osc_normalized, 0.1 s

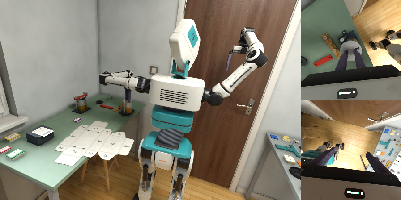R 330 -385 1358, 0 0 -100, 0 -100 0, 128. L 382 478 935, 0 0 -100, -41 -91 0, 26. Base. Camera -1027 -95 1566, 90 22 -38, 27 -96 9

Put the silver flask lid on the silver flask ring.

[0.000, 0.000, 0.000, 0.000, 0.000, 0.000, -1.00, 0.000, 0.000, 0.000, 0.000, 0.000, 0.000, 0.46, 0.000, 0.000, 0.000]
